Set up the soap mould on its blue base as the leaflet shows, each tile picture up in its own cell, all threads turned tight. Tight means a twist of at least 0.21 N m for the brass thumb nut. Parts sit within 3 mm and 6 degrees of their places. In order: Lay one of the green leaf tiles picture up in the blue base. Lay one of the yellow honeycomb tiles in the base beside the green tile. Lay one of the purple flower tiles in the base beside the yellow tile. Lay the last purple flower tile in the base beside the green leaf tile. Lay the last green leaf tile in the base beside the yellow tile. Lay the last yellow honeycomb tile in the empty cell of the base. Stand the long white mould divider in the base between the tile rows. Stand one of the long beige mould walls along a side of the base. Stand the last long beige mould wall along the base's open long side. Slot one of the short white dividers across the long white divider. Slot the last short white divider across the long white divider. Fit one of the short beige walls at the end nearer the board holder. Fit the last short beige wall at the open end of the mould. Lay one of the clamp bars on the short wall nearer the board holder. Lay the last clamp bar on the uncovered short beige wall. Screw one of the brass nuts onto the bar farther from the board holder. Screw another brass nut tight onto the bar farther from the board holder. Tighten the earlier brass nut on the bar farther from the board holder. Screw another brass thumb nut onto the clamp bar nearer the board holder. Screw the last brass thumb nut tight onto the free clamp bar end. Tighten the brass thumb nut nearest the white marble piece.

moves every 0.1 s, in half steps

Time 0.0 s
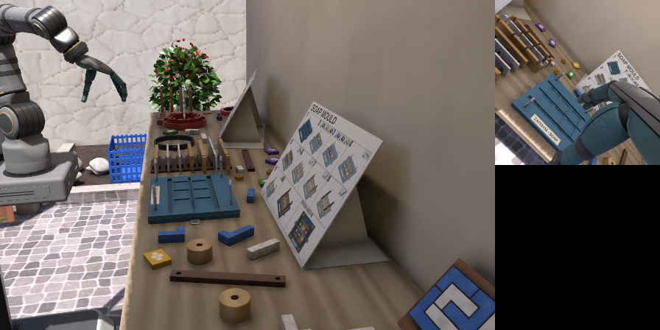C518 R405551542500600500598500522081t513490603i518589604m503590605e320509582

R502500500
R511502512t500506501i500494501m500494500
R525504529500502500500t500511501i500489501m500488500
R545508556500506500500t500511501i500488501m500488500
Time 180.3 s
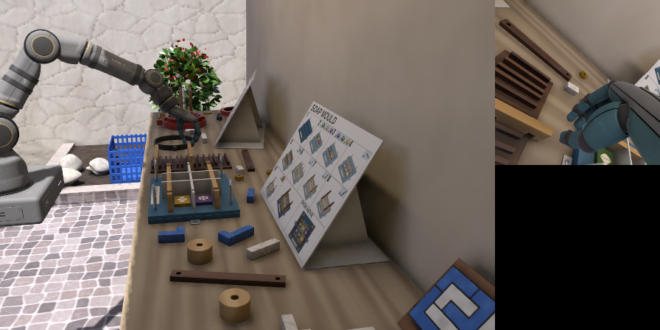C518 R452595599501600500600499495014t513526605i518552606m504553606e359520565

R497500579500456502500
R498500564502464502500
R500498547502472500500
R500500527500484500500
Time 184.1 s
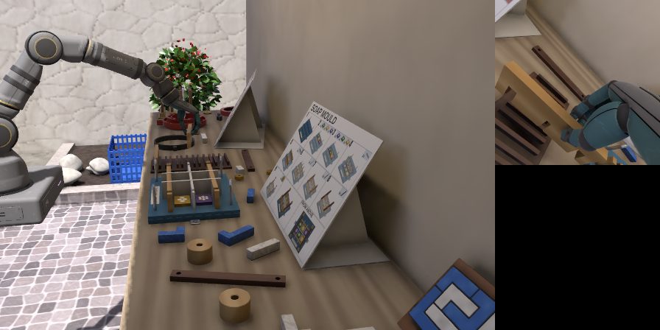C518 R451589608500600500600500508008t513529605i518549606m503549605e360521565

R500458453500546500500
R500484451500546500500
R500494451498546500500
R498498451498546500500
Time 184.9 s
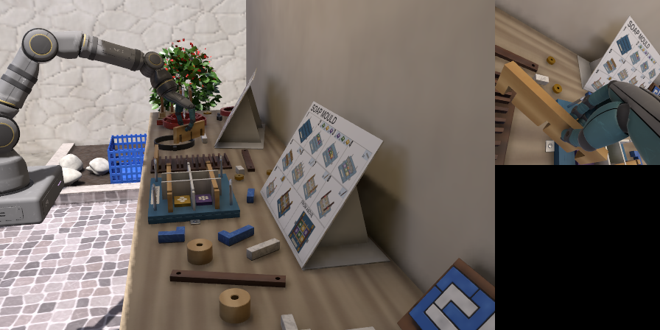C518 R451583591500600500589500454008t513529605i518549606m503549605e357520567

R500498453500546500500
R498498451500546500500
R500498451500546500500
R500498451500546500500
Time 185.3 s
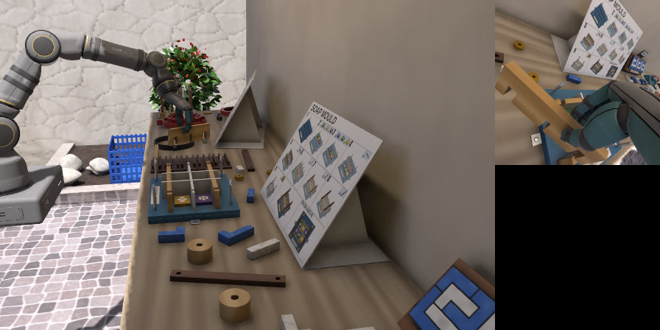C518 R451583583500600500572500431008t513529605i518549606m503549605e359522568

R500498451500548500500
R498498451500548500500
R498500451500546502500
R500498451500546500500
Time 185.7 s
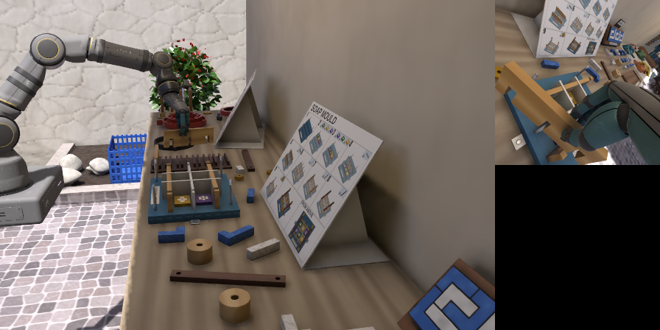C518 R450583575500600500550500413008t513529605i518549606m503549605e362524569

R500498451500546500500
R500500453498544500500
R497506460500538500500
R500520469500528500500
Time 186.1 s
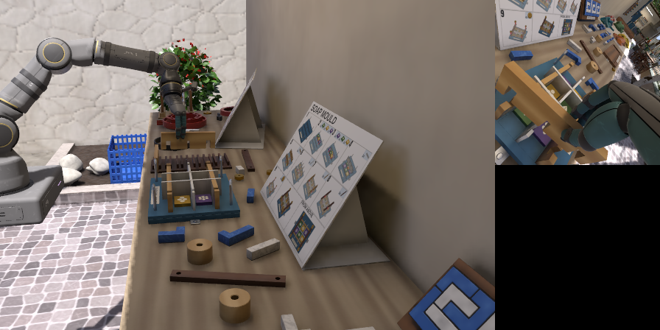C518 R450583567500600500525500403008t513529605i518549606m503549605e366527570

R500532482500518500500
R500528492
hold
R500504498
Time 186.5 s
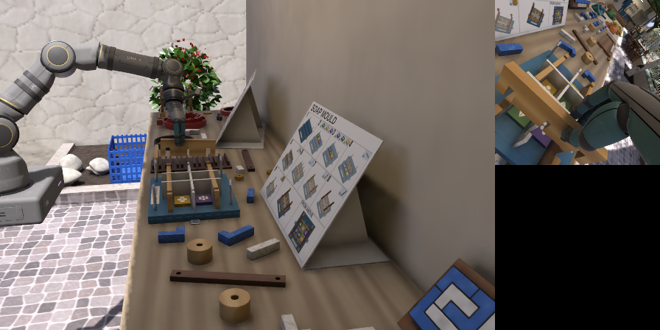C518 R450587565500600500518500402008t513529605i518549606m503549605e368529570

hold
hold
hold
R500502498
R500508498501498496500
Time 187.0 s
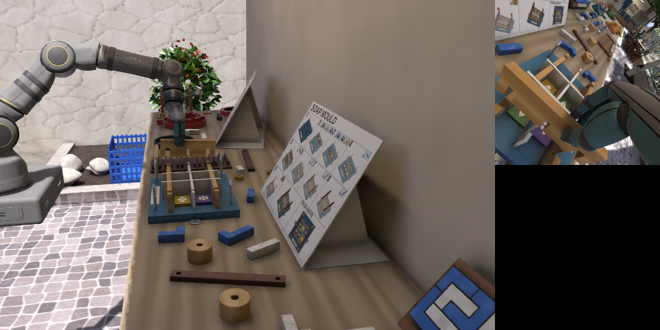C518 R450588565500600500518500402008t513529605i518549606m503549605e368529570

R498512498
R498514498501498494500
R498512498
R498512500501498494500
